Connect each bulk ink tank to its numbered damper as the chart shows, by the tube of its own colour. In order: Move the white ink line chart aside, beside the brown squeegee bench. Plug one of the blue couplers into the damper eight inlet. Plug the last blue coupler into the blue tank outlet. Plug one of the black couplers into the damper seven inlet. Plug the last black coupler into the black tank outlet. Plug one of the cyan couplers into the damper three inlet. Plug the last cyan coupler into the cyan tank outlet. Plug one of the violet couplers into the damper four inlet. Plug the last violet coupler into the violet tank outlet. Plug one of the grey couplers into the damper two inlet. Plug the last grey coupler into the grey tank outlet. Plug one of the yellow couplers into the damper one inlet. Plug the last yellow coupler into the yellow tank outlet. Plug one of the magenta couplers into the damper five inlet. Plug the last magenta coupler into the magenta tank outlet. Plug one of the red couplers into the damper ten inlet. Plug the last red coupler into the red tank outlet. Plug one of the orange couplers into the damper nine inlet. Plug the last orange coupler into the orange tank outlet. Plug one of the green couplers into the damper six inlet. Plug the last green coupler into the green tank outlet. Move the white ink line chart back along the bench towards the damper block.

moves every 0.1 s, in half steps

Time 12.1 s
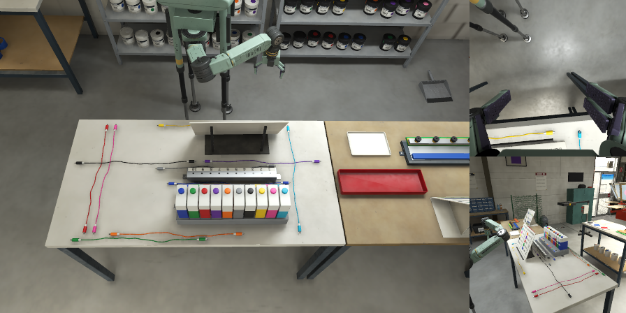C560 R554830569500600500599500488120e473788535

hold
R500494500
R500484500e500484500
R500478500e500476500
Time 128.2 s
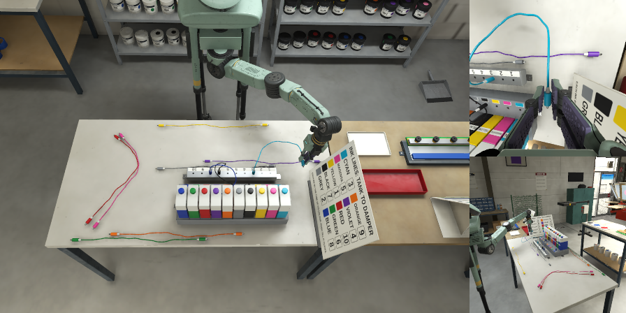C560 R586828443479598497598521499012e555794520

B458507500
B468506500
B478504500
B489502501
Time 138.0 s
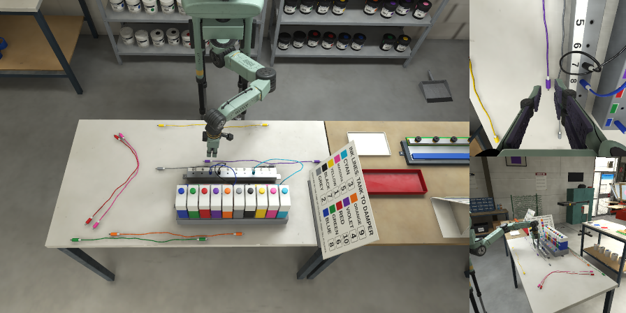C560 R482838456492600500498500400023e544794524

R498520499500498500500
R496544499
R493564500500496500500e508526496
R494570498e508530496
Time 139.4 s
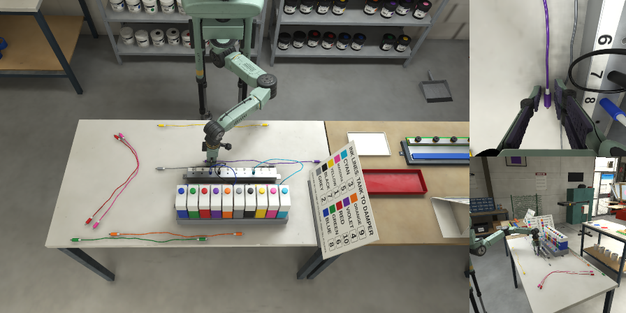C560 R481858456491600500500500400022e546803523

R500502500500500500500
hold
hold
hold
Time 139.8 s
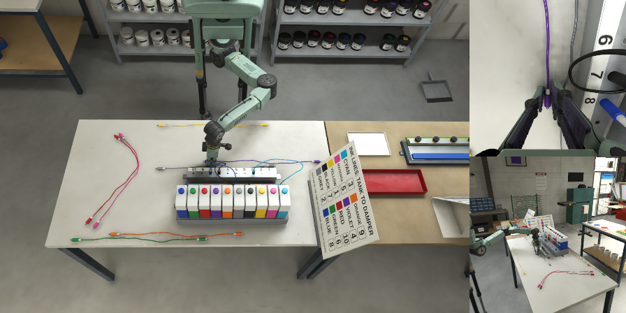C560 R481858456491600500500500400012e547803523

hold
hold
R503492500497502500500
R507476497494506501500
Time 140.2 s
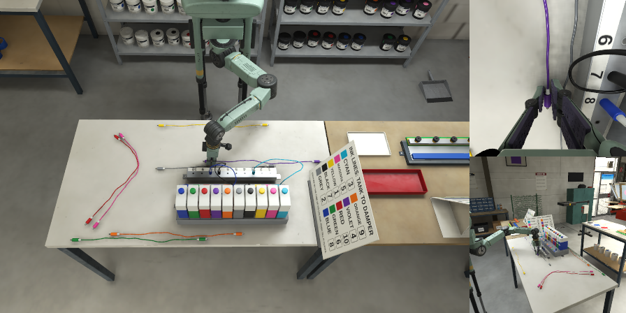C560 R481858456491600499500499400012e547803523

R513454495484516499500
R522434493467530494500e532460537
R532428496452544488500
R542434503444554483500
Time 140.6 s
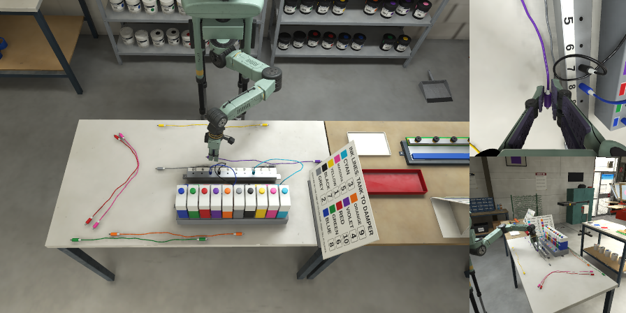C560 R486845455493597479479478405012e554796531

R551444507438558476500
R560452512437556471500e578494601
R564460513438552464500e572498609
R571466513436548455500e569512614
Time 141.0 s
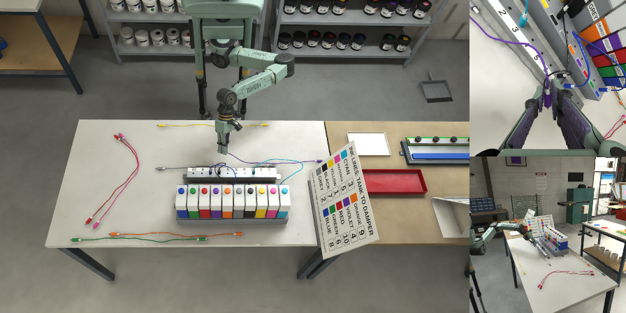C560 R498834457496578438436450442012e570794552

R570474505438542452500e556524605
R568480489439538448500
R565488470438532442500
R553498452439524440500
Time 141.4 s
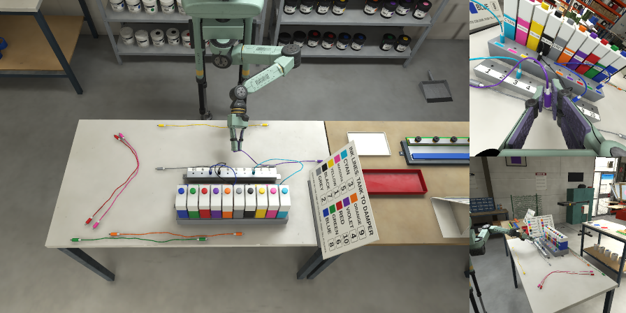C560 R513830455498544410407465485012e580802571

R539514437444518444500
R527530431456510455500
R516540438470504469500
R508540454484500484500
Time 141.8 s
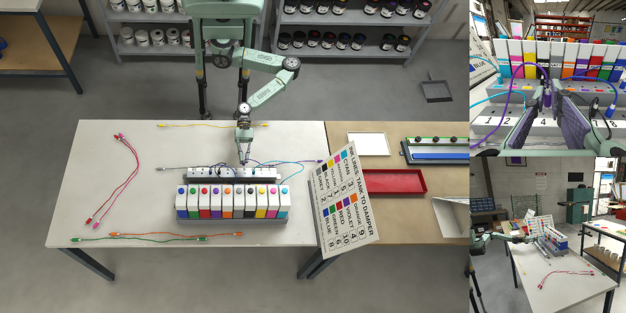C560 R519835442499513401400498501012e582821569

R503528471
hold
R500504497500500500500
hold
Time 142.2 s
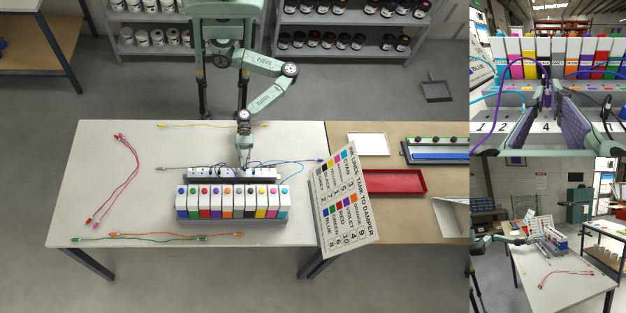C560 R520838438499510401400500501012e581826566

hold
R501500498
hold
hold
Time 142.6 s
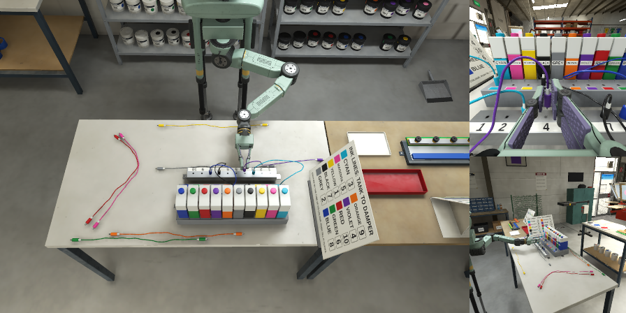C560 R520838438499510401400500501012e581826566

hold
hold
hold
R504512501
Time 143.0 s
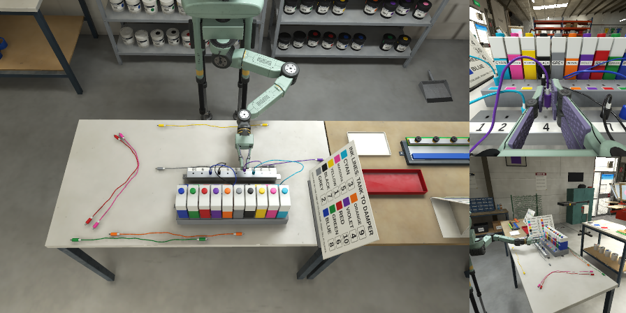C560 R520838438499510401400500501012e581826566

R506522502
R504524501
R502518501
R500516500
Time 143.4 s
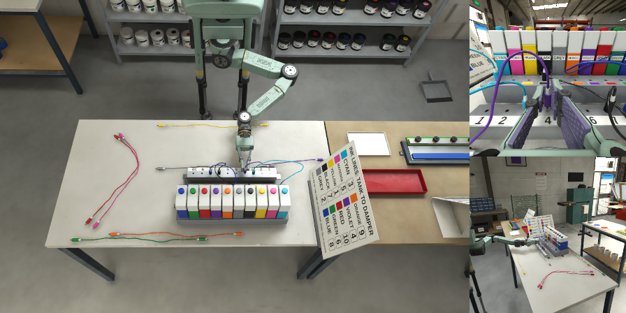C560 R520843438499510401400500501012e581830567

R500516500
R500524500503500500500
R500534500507500500500
R501544498512500501500
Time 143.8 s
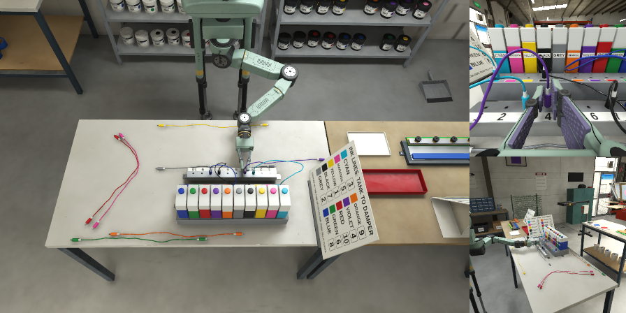C560 R520845438499509400400501501012e580832567

R501554498513500502500
R501554498515500503500
R501542498513500502500
R500528500509500501500
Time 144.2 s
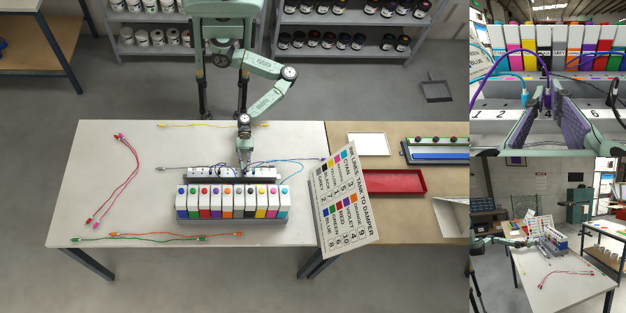C560 R520846438499510400400500501012e580833567

R500510500504498501500
R502502501
R500494503503500500500
hold
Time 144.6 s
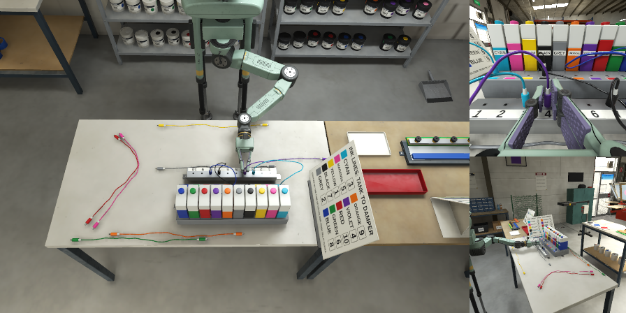C560 R521846438499510401400500501012e580832567

R500492503
hold
hold
hold
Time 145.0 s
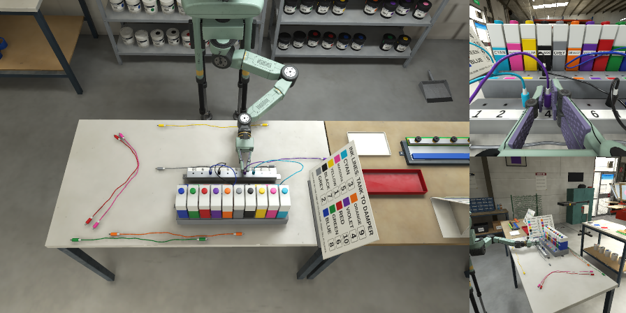C560 R521846438499511401400500501012e580832567

hold
hold
hold
R500498500500500500500
hold
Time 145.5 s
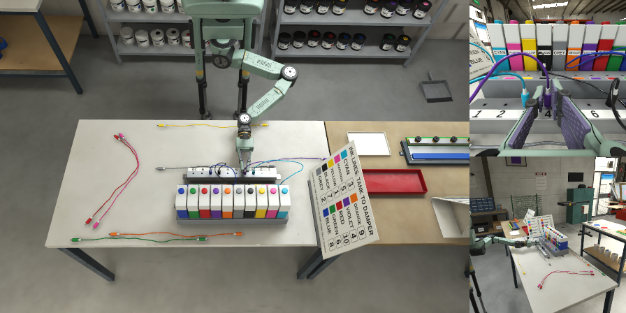C560 R521846438499511401400500501012e580832567

hold
hold
R500500500
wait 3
R500500500500500500512
hold
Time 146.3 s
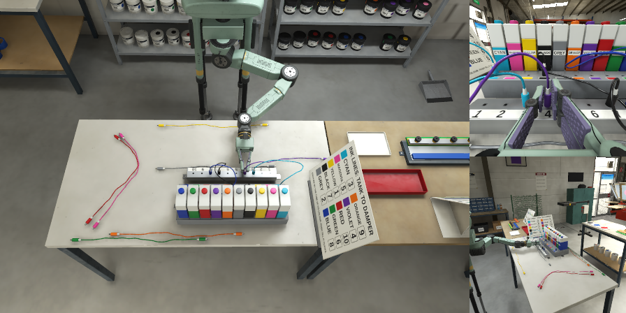C560 R521846438499511401400500501013e580832567

hold
hold
R499500504
R502494521502500504500
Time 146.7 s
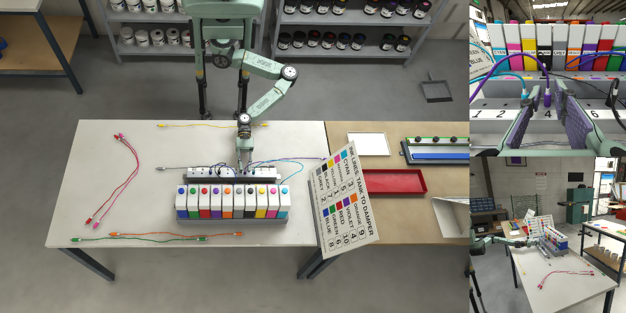C560 R520846439499511401400500501024e580832567

R506488541507498515500
R518482559517492539500
R527480566526486560500
R542474561537478580500
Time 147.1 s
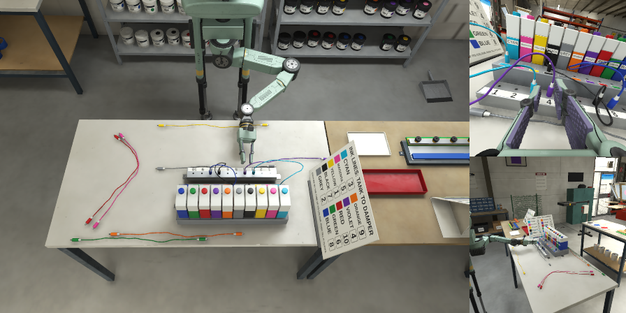C560 R524842450500522402404474494024e584827577

R554472552543470591500
R562472541545460593500
R570474529546452591500
R574478520546444588500
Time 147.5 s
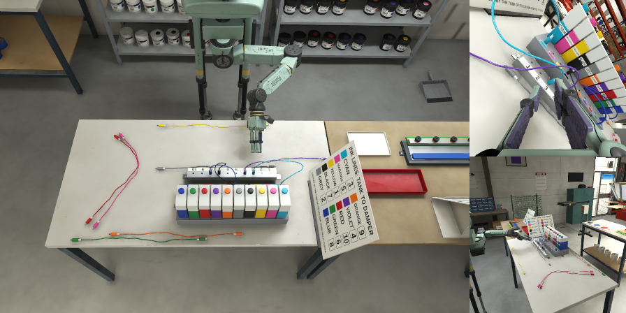C560 R537837459501553415447428455024e585815587

R576484514546438581500
R578490508546430574500e493466471
R580494505545424568500e490462459
R581496503545418561500e486456451
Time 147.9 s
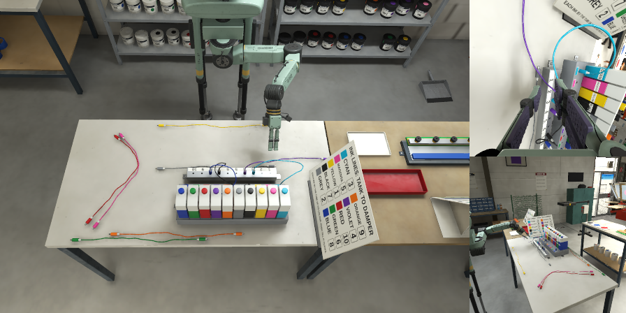C560 R554834461501579439521440423024e584808581

R580498500544414553500e480452442
R582498498544408545500e474454436
R583498500541404539500e470458431
R584496498533400533500e472466439
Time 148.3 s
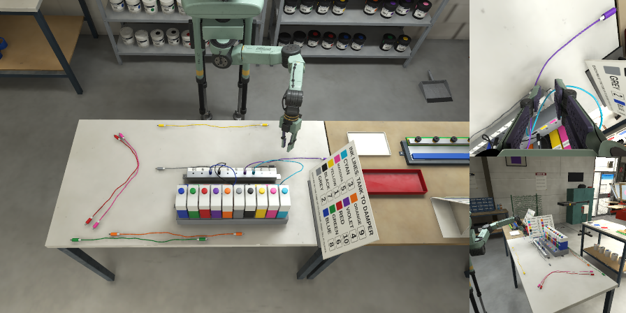C560 R572833462500595468583482447024e579799568

R584496498523398526500e476478451
R587496498513394524500e481486467
R588498496504392522500e487492476
R588496496501394520500e487496476
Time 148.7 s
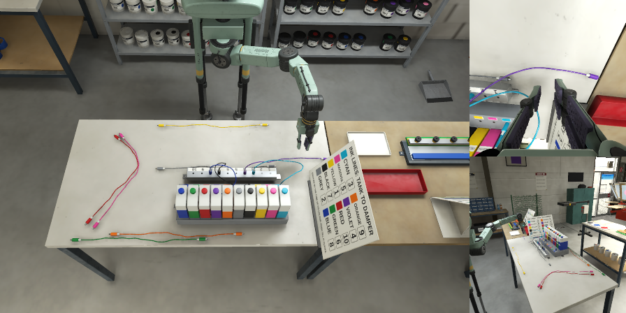C560 R590832461500598479598504520024e574795560

R588496496499394519500e486498471
R588498496498394520500e483500461
R584502495498398520500e476504454
R579512495499404519500e469508447
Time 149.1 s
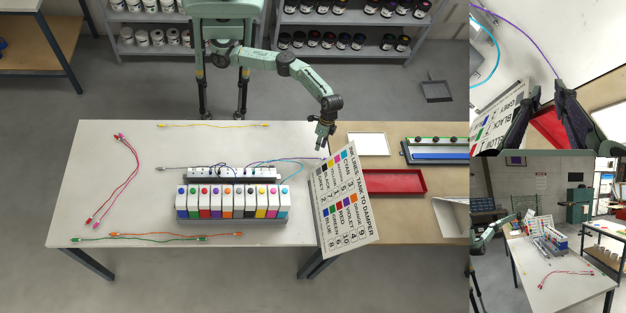C560 R609832460500598479553518583024e570796551

R567522495500418514500e469514444
R547526496499442509500e477516460
R527524497499466504500
R513514499500486500500
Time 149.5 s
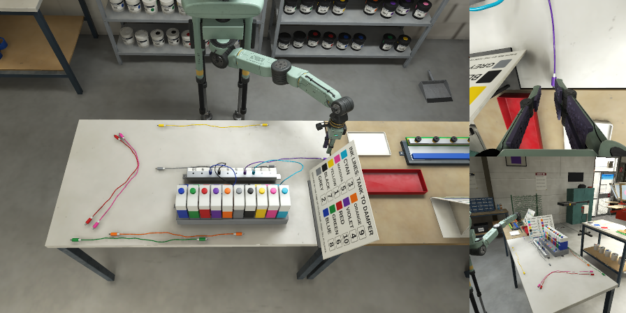C560 R619836460500598479508521597024e564798541

R506506499
hold
hold
hold
hold
